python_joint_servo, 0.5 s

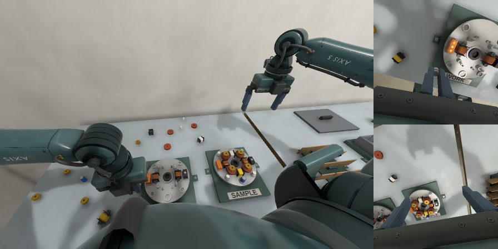R joints 143 81 -131 107 -79 98 -140, 380 -430 1022, 1 1 -100, -29 -96 -1, 110. L joints 97 29 -101 130 -90 80 -87, 294 66 908, -1 0 -100, -14 -99 0, 10. Torso joints 363. Base. Camera 107 -30 1297, 69 -26 -68, -35 -94 0
right.servo_j([2.496, 1.411, -2.291, 1.861, -1.387, 1.712, -2.438])
right.gripper.move(0.110)
left.servo_j([1.691, 0.498, -1.766, 2.263, -1.570, 1.398, -1.524])
left.gripper.move(0.010)
torso.move(0.363)
base.move(0.000, 0.000, 0.000)

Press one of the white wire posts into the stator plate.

right.servo_j([2.496, 1.412, -2.290, 1.861, -1.386, 1.712, -2.439])
left.servo_j([1.609, 0.336, -1.813, 2.173, -1.665, 1.362, -1.446])
left.gripper.move(0.000)
